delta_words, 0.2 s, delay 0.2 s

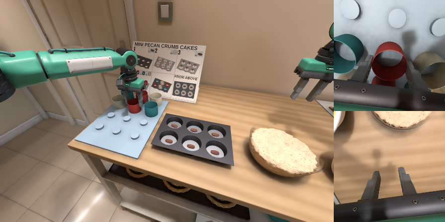R 472 241 389, 0 100 0, -95 0 30, 36. L -161 360 527, 0 100 -1, -95 0 30, 62. Base. Head -1 38. Camera 1255, 0 62 79, 100 0 0

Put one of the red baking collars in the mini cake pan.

R right 0 L right 8 up 45 near 4 tipaway 0 close 2 B500500500
